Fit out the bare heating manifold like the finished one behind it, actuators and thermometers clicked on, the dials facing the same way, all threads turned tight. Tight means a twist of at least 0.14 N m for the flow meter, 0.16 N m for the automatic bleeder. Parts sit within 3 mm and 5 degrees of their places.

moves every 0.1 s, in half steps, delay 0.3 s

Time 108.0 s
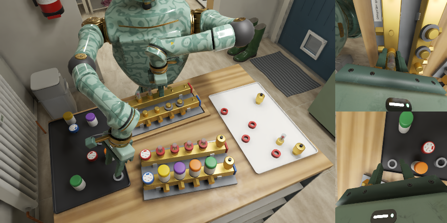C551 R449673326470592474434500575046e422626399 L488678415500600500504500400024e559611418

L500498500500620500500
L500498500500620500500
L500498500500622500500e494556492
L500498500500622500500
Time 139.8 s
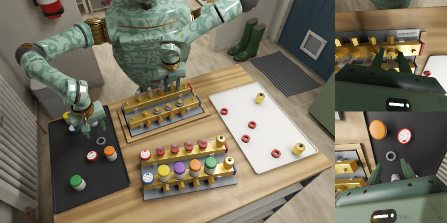C551 R427674364501600500414501448052e373622411 L500677420501600500598499521038e560587434

hold
hold
L501500502500550500500
L500500500500600500500
L500500500500622500500
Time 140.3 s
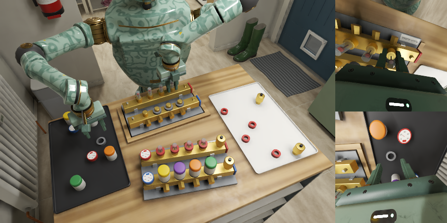C551 R427674364501600500414501448052e373622411 L500677420501600501591499542024e560587434

L498500501500622500500
L498498501500622500500
L499498503500622500500
L499498503500622500500
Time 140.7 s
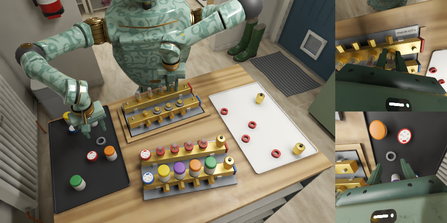C551 R427674363501600500414501448052e373622411 L500677420501600501599499486024e565594430

L499498503500622500500
L499498503500622500500e515562480
L499498503500620500500
L499498503500620500500
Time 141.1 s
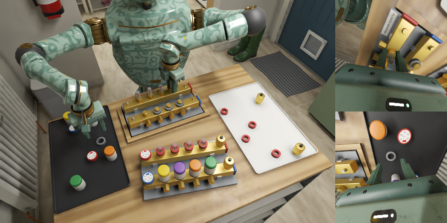C551 R427674363501600500414501448052e373622411 L500678420501600500551500414024e569605425

L499498503500622500500
L499498503500622500500
L499498503500622500500
L499498503502622499500
